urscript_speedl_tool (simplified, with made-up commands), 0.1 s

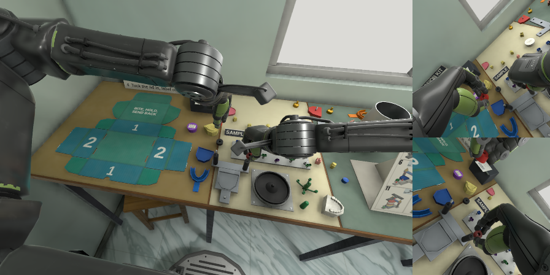R 133 459 313, 1 100 0, -19 0 98, 10, tips 14 34 124, 24 59 126, 6 59 125, -10 43 56, -22 42 51. L 34 337 336, 0 100 1, -33 1 -95, 10, tips 14 -34 124, 23 -58 126, 6 -60 125, -10 -43 56, -22 -42 51. Base. Camera 561, 0 77 64, 100 0 0

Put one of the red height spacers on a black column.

right: speedl(in_tool([0.003, 0.001, 0.023, 0.00, 0.00, 0.00]), a=5)
right: rq_move(255)
right: set_thumb([0.000, 0.000, 0.000])
right: set_index([0.000, 0.000, 0.000])
right: set_middle([0.000, 0.000, 0.000])
right: set_ring([0.000, 0.000, 0.000])
right: set_little([0.000, 0.000, 0.000])
left: speedl(in_tool([0.000, 0.000, 0.000, 0.00, 0.00, 0.00]), a=5)
left: rq_move(255)
left: set_thumb([0.000, 0.000, 0.000])
left: set_index([0.000, 0.000, 0.000])
left: set_middle([0.000, 0.000, 0.000])
left: set_ring([0.000, 0.000, 0.000])
left: set_little([0.000, 0.000, 0.000])
set_base([0.000, 0.000, 0.00])
